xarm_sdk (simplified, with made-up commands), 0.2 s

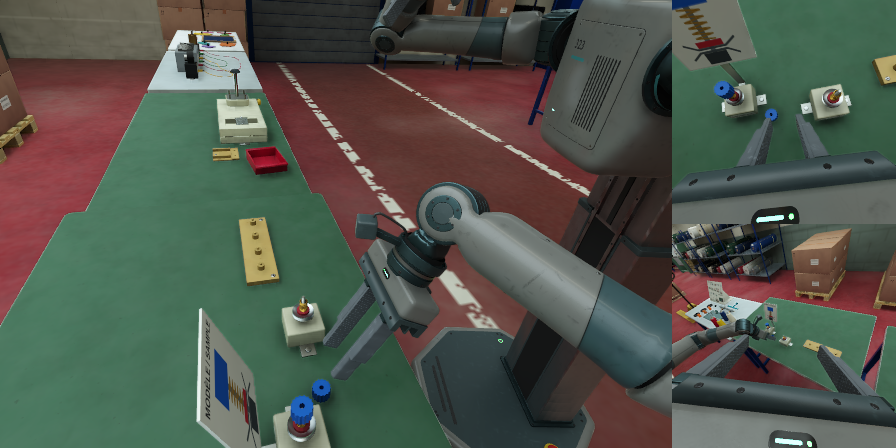R 467 -24 466, 47 71 -53, 66 -68 -33, 128. L 595 400 48, 48 11 -87, 22 -98 -1, 44. Camera 632 749 496, -5 -84 -54, -100 1 6
right.set_servo_cartesian([467.1, -23.6, 466.3, -148.2, -51.7, 18.2])
right.set_gripper_position(850)
left.set_servo_cartesian([595.4, 400.0, 47.7, -179.6, -29.3, 12.4])
left.set_gripper_position(293)

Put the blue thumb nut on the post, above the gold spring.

right.set_servo_cartesian([467.1, -23.4, 466.3, -148.2, -51.7, 18.2])
left.set_servo_cartesian([612.0, 423.3, 43.4, -179.7, -29.2, 9.9])
